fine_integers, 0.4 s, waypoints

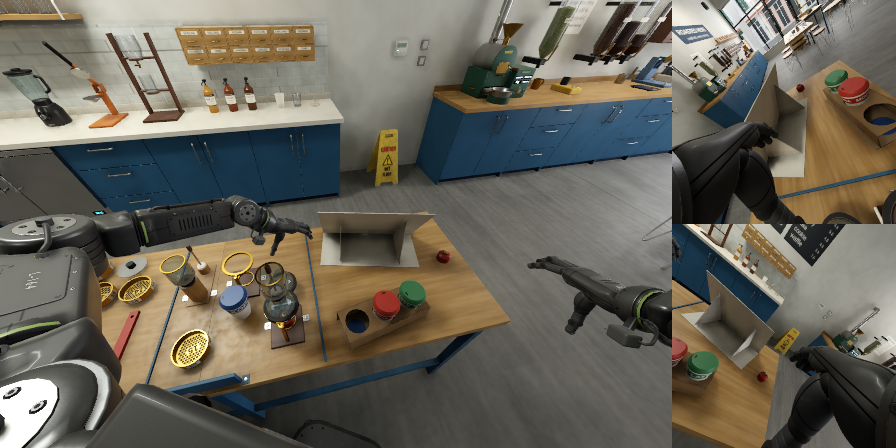R 466 -327 1173, 18 10 -98, 93 30 20, 81, tips 12 -24 96, 18 103 96, 3 103 97, -10 103 94, -24 99 77. L 530 277 1060, -3 -7 -100, -75 67 -2, 81, tips 12 24 95, 18 -102 96, 3 -103 97, -10 -104 94, -24 -98 77. Base. Head 16 44. Camera 133 22 1592, 69 20 -70, 28 -96 0
46643,-32744,117259,17821,24645,2846,8060,1233,-2399,9598,1793,10254,9618,295,10256,9697,-1044,10335,9405,-2376,9865,7725,52992,27722,105974,12603,-28154,746,8060,1220,2419,9527,1786,-10212,9598,287,-10251,9739,-1015,-10366,9356,-2371,-9846,7743,0,0,0,2796,7668

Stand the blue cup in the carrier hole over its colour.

46629,-32689,117299,17819,24638,2842,8060,1238,-2419,9587,1805,10288,9543,289,10259,9690,-1050,10339,9400,-2430,10001,7578,41826,40265,97736,11089,-29176,243,8060,1165,2469,9474,1792,-10278,9540,291,-10254,9734,-1013,-10368,9352,-2392,-9945,7638,5,0,1,2789,7668
